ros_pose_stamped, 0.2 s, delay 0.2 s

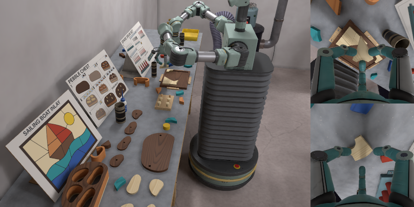R 444 -275 44, 0 0 -100, 80 -60 0, 57, tips 0 -36 138, 32 18 138, -32 18 138. L 487 81 123, 1 1 -100, 94 -33 0, 30, tips 0 24 132, 20 -11 132, -20 -11 132. Base. Camera 347 1820 981, 10 -83 -55, -99 -11 0
right_pose: {position: {x: 0.4437, y: -0.2754, z: 0.0442}, orientation: {x: 0.895, y: 0.446, z: 0.000, w: 0.002}}
right_gripper: {position: 0.0573}
right_thumb: {thumb_x: 0.0000, thumb_y: -0.0364, thumb_z: 0.1379}
right_index: {index_x: 0.0322, index_y: 0.0183, index_z: 0.1384}
right_middle: {middle_x: -0.0317, middle_y: 0.0181, middle_z: 0.1381}
left_pose: {position: {x: 0.4865, y: 0.0810, z: 0.1226}, orientation: {x: -0.816, y: -0.578, z: -0.006, w: 0.003}}
left_gripper: {position: 0.0299}
left_thumb: {thumb_x: 0.0000, thumb_y: 0.0240, thumb_z: 0.1322}
left_index: {index_x: 0.0196, index_y: -0.0108, index_z: 0.1324}
left_middle: {middle_x: -0.0195, middle_y: -0.0110, middle_z: 0.1321}
base: {forward: 0.0000, left: 0.0000, turn_left: 0.000}

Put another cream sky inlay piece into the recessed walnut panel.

right_pose: {position: {x: 0.4436, y: -0.2762, z: 0.0439}, orientation: {x: 0.895, y: 0.446, z: 0.000, w: 0.002}}
right_gripper: {position: 0.0572}
right_thumb: {thumb_x: 0.0000, thumb_y: -0.0365, thumb_z: 0.1379}
right_index: {index_x: 0.0321, index_y: 0.0182, index_z: 0.1385}
right_middle: {middle_x: -0.0314, middle_y: 0.0186, middle_z: 0.1384}
left_pose: {position: {x: 0.4644, y: 0.0048, z: 0.0789}, orientation: {x: -0.739, y: -0.673, z: -0.004, w: 0.000}}
left_gripper: {position: 0.0259}
left_thumb: {thumb_x: 0.0000, thumb_y: 0.0232, thumb_z: 0.1318}
left_index: {index_x: 0.0176, index_y: -0.0100, index_z: 0.1313}
left_middle: {middle_x: -0.0177, middle_y: -0.0102, middle_z: 0.1312}
